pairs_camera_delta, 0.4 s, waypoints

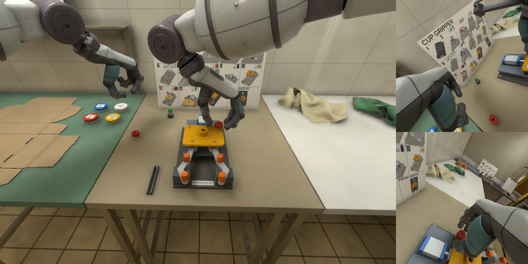R 60 -32 544, 0 80 59, 99 6 -9, 32, tips 22 32 153, 34 84 154, 9 85 154. L -232 -122 611, 0 80 60, -52 51 -69, 8, tips 24 -38 133, 26 -78 136, 8 -54 93. Base. Camera 391, 0 -80 -60

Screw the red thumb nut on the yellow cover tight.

R: position x=+0 y=+0 z=+0 rotation rx=-0.1 ry=-19.9 rz=-14.6 grip=-1 thumb thumb_x=-1 thumb_y=+0 thumb_z=+0 index index_x=+1 index_y=-1 index_z=+0 middle middle_x=+0 middle_y=-1 middle_z=+1 | L: position x=+0 y=+0 z=+0 grip=-1 thumb thumb_x=+0 thumb_y=+0 thumb_z=+0 index index_x=+0 index_y=+0 index_z=+0 middle middle_x=+0 middle_y=+0 middle_z=+0 | base forward=+0 left=+0 turn_left=+0.0
